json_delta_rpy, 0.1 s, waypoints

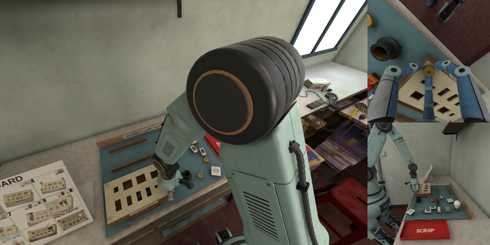R 303 143 81, 0 0 -100, -27 96 0, 30, tips 0 -23 146, 20 12 146, -20 11 147. Base. Camera 50 180 732, 67 -26 -70, -36 -93 0

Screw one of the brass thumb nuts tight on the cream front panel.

{"arm": {"rotation": {"roll": -0.3, "pitch": 0.1, "yaw": 39.0}, "thumb": {"thumb_x": 0.0, "thumb_y": 1.1, "thumb_z": 0.0}, "index": {"index_x": -0.2, "index_y": 0.6, "index_z": -0.1}, "middle": {"middle_x": 0.5, "middle_y": -1.0, "middle_z": -0.3}}, "base": {"forward": 0.7, "left": -0.6, "turn_left": 0.0}}
